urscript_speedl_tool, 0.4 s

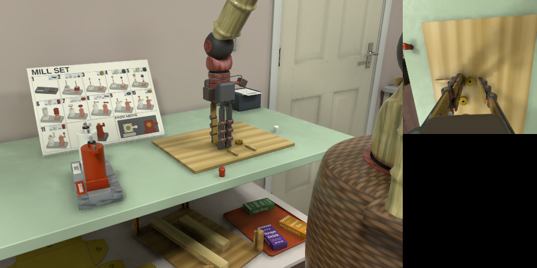R 49 359 972, 1 100 -1, -52 1 86, 40. Camera 1253, -1 33 94, 100 2 0

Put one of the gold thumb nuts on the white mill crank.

speedl(in_tool([0.000, 0.000, 0.002, 0.01, 0.00, 0.00]), a=5)
rq_move(216)
